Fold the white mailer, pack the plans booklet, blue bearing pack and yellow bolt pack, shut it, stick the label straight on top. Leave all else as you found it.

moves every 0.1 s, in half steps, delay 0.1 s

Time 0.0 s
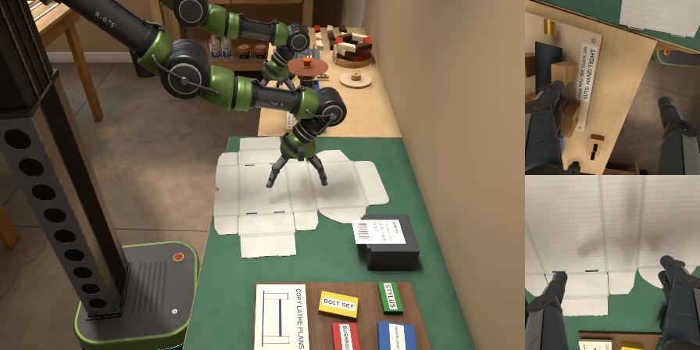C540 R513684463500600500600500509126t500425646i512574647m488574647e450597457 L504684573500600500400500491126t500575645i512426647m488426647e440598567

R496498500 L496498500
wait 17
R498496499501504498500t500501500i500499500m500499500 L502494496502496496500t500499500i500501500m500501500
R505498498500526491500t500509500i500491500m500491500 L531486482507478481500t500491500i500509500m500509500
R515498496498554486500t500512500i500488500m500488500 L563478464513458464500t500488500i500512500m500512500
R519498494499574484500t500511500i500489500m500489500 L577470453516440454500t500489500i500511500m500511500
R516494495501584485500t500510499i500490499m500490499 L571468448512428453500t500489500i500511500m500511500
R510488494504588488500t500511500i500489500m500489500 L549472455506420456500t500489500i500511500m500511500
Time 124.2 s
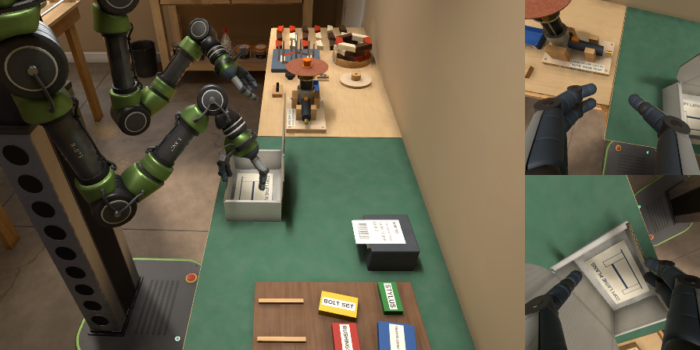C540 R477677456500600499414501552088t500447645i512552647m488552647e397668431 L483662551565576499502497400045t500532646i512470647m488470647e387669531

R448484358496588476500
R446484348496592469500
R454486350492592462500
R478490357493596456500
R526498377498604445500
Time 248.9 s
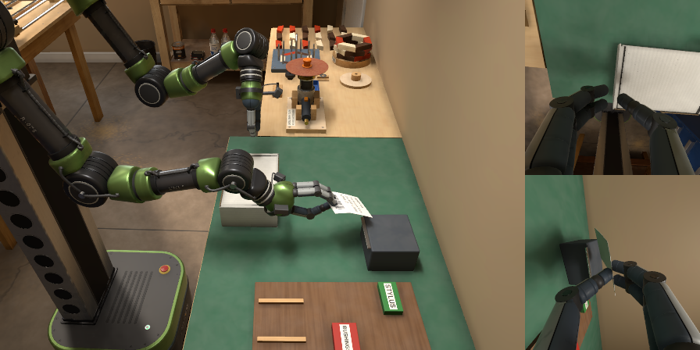C540 R524668427598515514514401506000t500493644i512506646m488506646e385655433 L484666501500600500493500400012t500515645i512486646m488486646e409647538

R375494558498408499500
R375494558498406499500
R377496559498408499500
R377496559500408500500
R378498560499408502500
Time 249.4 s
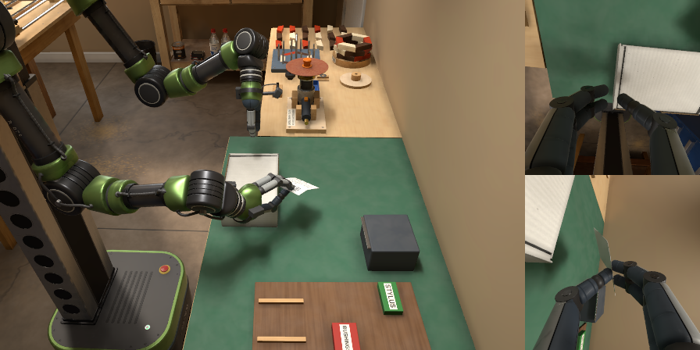C540 R499667439572516568508401515000t500493644i512506646m488506646e379656431 L484666502500600500493500400012t500515645i512486646m488486646e409647538

R385498556499412502500
R415498540499434502500
R451498522
R479498510
hold
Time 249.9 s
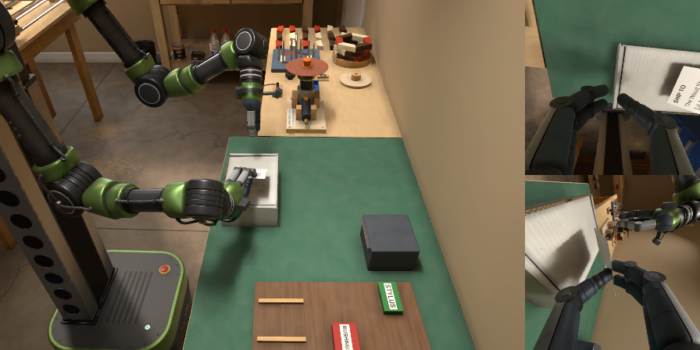C540 R480667448534517593501402517000t500493644i512506646m488506646e382655429 L484666502500600500493500400012t500515645i512486646m488486646e409648538

hold
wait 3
L498498499
hold
hold
R500508527496500500500 L496508480
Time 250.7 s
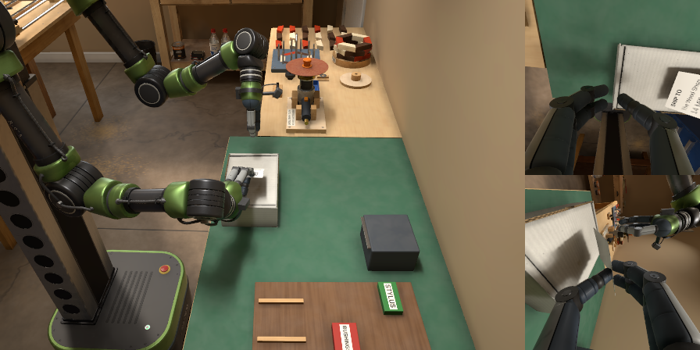C540 R480667449532517593501402517000t500493644i512506646m488506646e382655429 L484666501500600500493500400012t500515645i512486646m488486646e409647538

R504518551493498501500 L496518460
R505528563487498500500 L494526441502500501500
R505532558479500501500 L492530436
R504534538468500502500m500492496 L495530435
R500534518456500503500 L495530435
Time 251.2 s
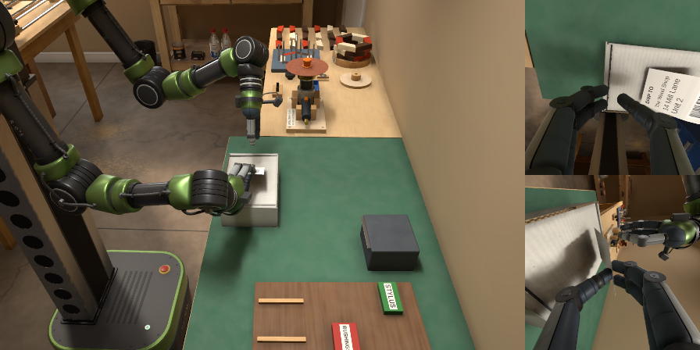C540 R481672457532524592501403525000t500493644i512506646m488506646e381656433 L484670492499600501493501400012t500515645i512486646m488486646e409647534

R499534506452500503500 L495532439
R499534502449500504500 L495536448
R498532504452500503500 L495544462
R498528504453500504500t500506498i500494498m500494498 L496548473
R498516504466500501500t500502499i500498499m500498499 L496548487
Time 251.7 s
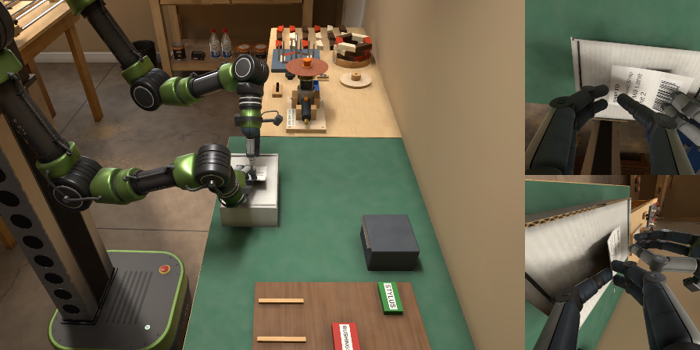C540 R481680459531553579503416555000t500493644i512506646m488506646e381656436 L483678481499600501493501400012t500515645i512486646m488486646e408647530

Rt500499500i500501500m500501500 L498542495
R497498501t500498500i500502500m500502500 L498536499
R498496499t500496500i500503500m500504500 L498530499
R498494499t500496500i500505500m500505500 L497530501
Rt500493500i500507500m500506500 Lt500498500i500502500m500503499
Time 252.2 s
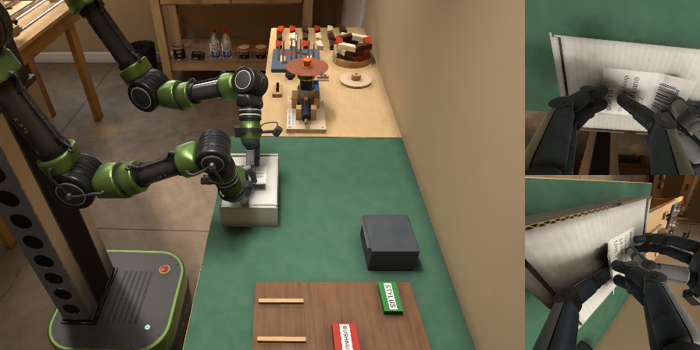C540 R481681459531562572503424564002t500489645i512508647m488509646e382656436 L483683480500600500493500400012t500515644i512485646m488486646e407647531

R500496496t500494500i500506500m500505501 Lt500494498i500505499m500506498
R501496494t500494500 Lt500491497i500507498m500508498
R500496491 L498528504
R501496489m500501500 Lt500495499
R500496487
